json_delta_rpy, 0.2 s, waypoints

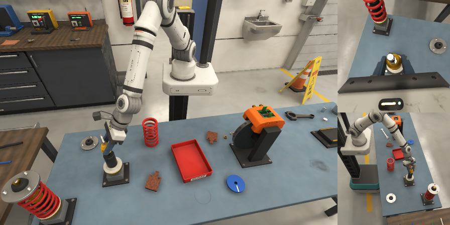R 603 -356 963, 26 -52 -82, -90 -44 0, 38. Base. Camera 1017 -105 1528, -74 1 -67, 1 100 1

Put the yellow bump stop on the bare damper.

{"arm": {"position": {"x": -0.8, "y": 0.0, "z": -23.3}, "rotation": {"roll": -0.2, "pitch": -0.2, "yaw": -0.5}, "grip": 0.22}, "base": {"forward": 0.3, "left": 0.0, "turn_left": 0.0}}
